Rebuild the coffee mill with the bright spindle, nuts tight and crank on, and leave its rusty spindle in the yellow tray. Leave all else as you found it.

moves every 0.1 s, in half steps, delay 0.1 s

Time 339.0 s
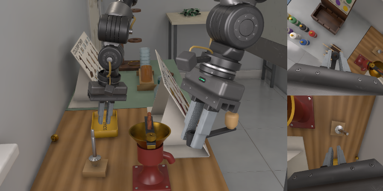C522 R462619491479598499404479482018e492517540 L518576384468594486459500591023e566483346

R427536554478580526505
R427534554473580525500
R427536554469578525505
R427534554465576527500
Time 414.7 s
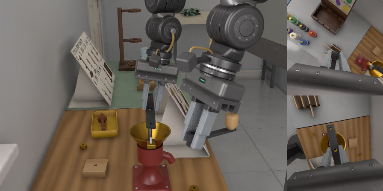C522 R502594462482597484402481495024e495503525 L518576384468594486459500591023e566483346

R503522499
R503520499
R503520499
R501520498
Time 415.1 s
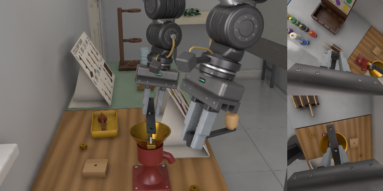C522 R502599461482597484402481496024e495507524 L518576384468594486459500591023e566483346

R501518498
R500514500497500498500
R499510502491500492500
R499506502486500485500
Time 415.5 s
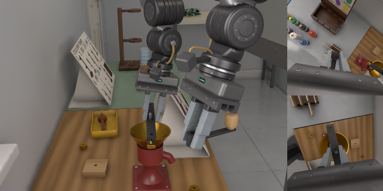C522 R502603461483597483402482496024e494510526 L518576384468594486459500591023e566483346

R498504503485500483500
R498502503483500482500
R498504503483500482500
R499502502484500484500
